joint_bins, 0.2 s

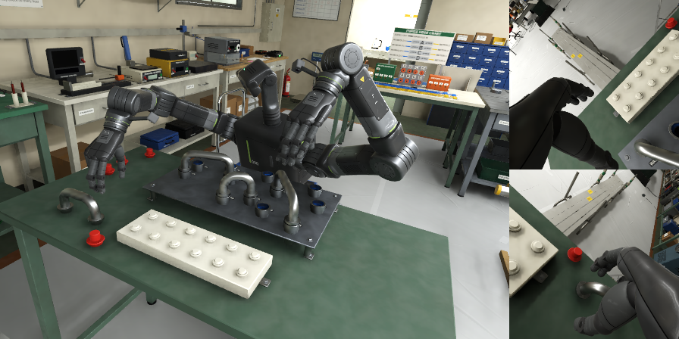R joints 132 18 -97 58 99 -67 18, 711 -66 966, 0 0 -100, 91 41 0, 74, tips 15 2 124, 24 91 125, 7 91 126, -10 41 66, -21 39 59. L joints 155 59 -81 88 95 -108 30, 473 356 1134, 0 0 -100, -100 0 0, 96, tips 15 12 123, 21 -106 124, 4 -106 125, -13 -107 122, -28 -104 102. Torso joints 104. Base. Camera 1082 730 1411, -70 -57 -43, -66 75 8

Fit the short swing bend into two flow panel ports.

118 116 132 79 129 124 101 197 128 128 128 128 128 128 128 128 128 128 128 128 128 128 128 128 128 128 128 128 128 128 255 128 128 128 128 128 128 128 128 128 128 128 128 128 128 128 128 128 128 128
